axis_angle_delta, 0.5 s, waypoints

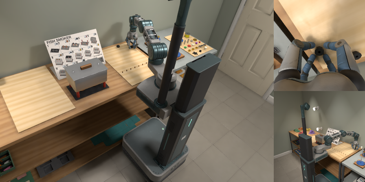R 723 -230 29, 0 0 -100, 95 31 0, 44, tips 0 -32 158, 31 0 158, 0 31 157, -32 0 158. Base. Camera -599 907 1063, 53 -51 -68, -63 -77 9

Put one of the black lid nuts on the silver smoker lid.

position: 0.0 0.0 -0.1; gripper: 1.5; thumb: 0.0 1.1 0.0; index: -1.1 0.0 0.0; middle: 0.0 -0.9 0.0; ring: 0.9 0.0 0.0
base: 0.0 0.0 0.0
